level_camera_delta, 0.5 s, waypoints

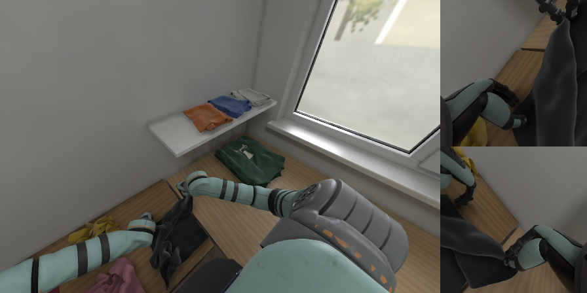R -156 614 362, -1 100 1, -76 -1 65, 0, tips 11 29 105, 16 42 105, 4 41 106. L -279 661 248, 0 100 0, 56 0 -83, 27, tips 13 -19 105, 18 -59 105, 3 -59 106. Base. Head -40 40. Camera 1532, 1 65 76, 100 -1 0

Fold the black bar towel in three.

R500500500t504521492i500487494m500494497 L499508500500500500498t500498500i500503500m500503500 B500500500 E501500
